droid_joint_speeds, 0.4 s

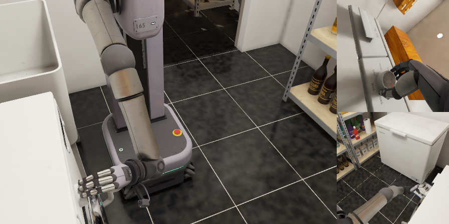R joints 83 -1 3 46 53 104 -73, 605 -315 778, 2 -100 -2, 52 -1 86, 48, tips 13 8 104, 17 70 105, 2 68 105, -10 63 102. Torso joints 616. Camera 1007 -278 1366, -67 27 -69, 38 93 0

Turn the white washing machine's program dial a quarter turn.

[-0.03, -0.20, 0.07, -0.07, 0.05, 0.13, -0.14, 0.00, 0.000, -0.045, -0.004, 0.001, 0.042, -0.002, 0.002, 0.049, 0.000, 0.000, 0.055, 0.000, 0.000]
